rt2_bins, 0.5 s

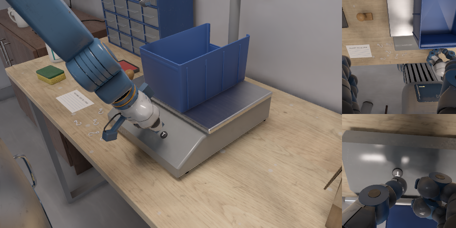R 454 -8 100, 51 1 -86, -2 100 0, 6, tips 0 -1 114, 15 28 95, -15 27 96. L 538 174 344, 0 0 -100, 0 -100 0, 115, tips 0 72 116, 15 -71 117, -15 -71 117. Camera 142 -473 508, 51 65 -56, 76 -64 -6

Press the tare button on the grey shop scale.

0 137 128 113 128 128 128 241 128 128 128 128 128 128 128 128 128 128 128 128 128 128 128 0 128 128 128 128 128 128 128 128 128
